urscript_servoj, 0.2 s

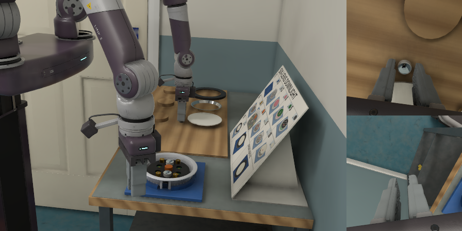R joints 18 38 34 77 0 31 -55, 474 -320 138, 1 0 -100, -60 80 0, 17. L joints 27 50 33 85 1 12 -17, 392 358 34, 0 0 -100, -19 98 0, 29. Torso joints 809. Base. Camera 718 -951 553, -25 90 -36, 96 28 4
servoj([0.3099, 0.6639, 0.5860, 1.3403, 0.0065, 0.5437, -0.9624]) # right
rq_move(209) # right
servoj([0.4741, 0.8799, 0.5794, 1.4827, 0.0161, 0.2025, -0.2949]) # left
rq_move(176) # left
set_torso([0.809])
set_base([0.000, 0.000, 0.0000])

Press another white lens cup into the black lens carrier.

servoj([0.4733, 0.8927, 0.5827, 1.4747, 0.0171, 0.1917, -0.2950]) # left
set_base([0.000, 0.000, -0.0001])
